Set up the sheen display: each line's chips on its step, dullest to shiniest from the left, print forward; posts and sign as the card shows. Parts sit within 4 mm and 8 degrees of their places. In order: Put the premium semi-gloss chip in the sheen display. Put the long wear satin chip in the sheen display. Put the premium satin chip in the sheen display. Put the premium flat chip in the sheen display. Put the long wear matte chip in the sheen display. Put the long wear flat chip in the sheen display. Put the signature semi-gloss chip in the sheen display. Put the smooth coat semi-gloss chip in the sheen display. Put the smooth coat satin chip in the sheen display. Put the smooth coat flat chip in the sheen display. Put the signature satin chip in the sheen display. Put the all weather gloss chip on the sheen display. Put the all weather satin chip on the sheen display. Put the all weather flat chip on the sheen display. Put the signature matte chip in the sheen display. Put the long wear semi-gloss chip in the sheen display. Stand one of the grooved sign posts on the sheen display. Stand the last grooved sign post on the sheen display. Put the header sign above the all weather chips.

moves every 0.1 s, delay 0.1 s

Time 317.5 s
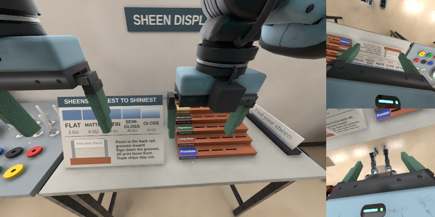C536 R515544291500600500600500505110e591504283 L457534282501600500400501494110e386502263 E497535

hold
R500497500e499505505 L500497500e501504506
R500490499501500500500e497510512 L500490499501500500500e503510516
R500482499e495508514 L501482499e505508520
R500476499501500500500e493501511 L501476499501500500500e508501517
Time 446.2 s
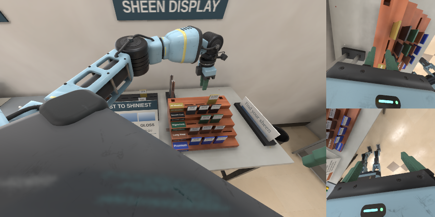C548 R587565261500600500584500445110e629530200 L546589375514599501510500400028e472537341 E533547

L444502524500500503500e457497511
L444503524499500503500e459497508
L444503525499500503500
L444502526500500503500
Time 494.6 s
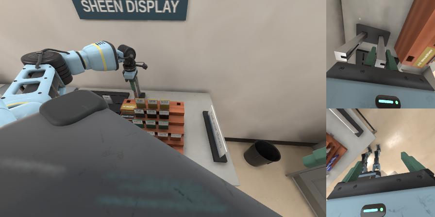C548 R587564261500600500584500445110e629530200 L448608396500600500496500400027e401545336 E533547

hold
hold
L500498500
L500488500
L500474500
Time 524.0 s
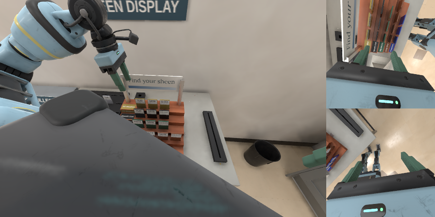C548 R587565261500600500584500445110e629530200 L458563341517599499495500400061e381539321 E533547

done
